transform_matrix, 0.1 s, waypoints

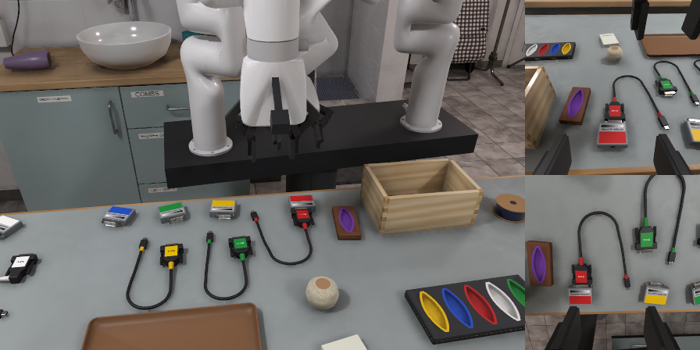R 563 -259 175, 3 -1 -100, -11 -99 1, 56. L 434 -178 116, 89 -11 -44, -13 -99 0, 72. Camera 1184 -396 515, -83 16 -53, 20 98 -1
right matrix: 0.993 -0.112 0.030 0.563 -0.111 -0.994 -0.009 -0.259 0.030 0.006 -1.000 0.175; gripper: 0.056
left matrix: 0.436 -0.125 0.891 0.434 -0.053 -0.992 -0.114 -0.178 0.898 0.002 -0.440 0.116; gripper: 0.072

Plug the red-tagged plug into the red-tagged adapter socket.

done
